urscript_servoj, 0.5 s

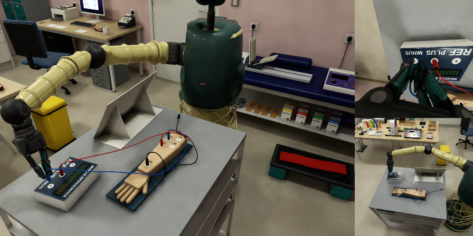R joints 107 32 55 40 -43 -75 -65, 1034 -404 119, 16 31 -94, -90 43 -2, 12. Torso joints 579. Base. Camera 1581 256 800, -81 -24 -54, -28 96 -1
servoj([1.8623, 0.5514, 0.9673, 0.7023, -0.7552, -1.3096, -1.1314])
rq_move(228)
set_torso([0.579])
set_base([0.000, 0.000, 0.0000])

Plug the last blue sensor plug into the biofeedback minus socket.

servoj([1.8560, 0.5623, 0.9620, 0.7199, -0.7544, -1.2923, -1.1334])
rq_move(254)
set_base([0.000, 0.000, 0.0002])
